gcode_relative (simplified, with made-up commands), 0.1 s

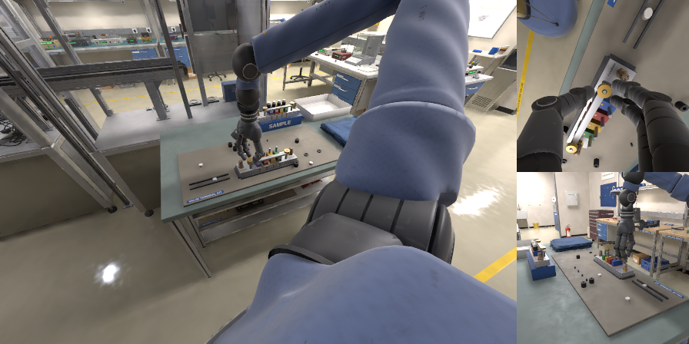R 523 -479 107, 0 0 -100, 100 -4 0, 27, tips 0 -26 176, 15 24 178, -15 24 178. Base. Head -48 44. Camera 109 -69 586, 48 -53 -70, -74 -67 0

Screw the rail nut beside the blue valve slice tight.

G91 G1 X0.0 Y0.6 Z1.1 A0.0 B0.0 C3.0 S27.5
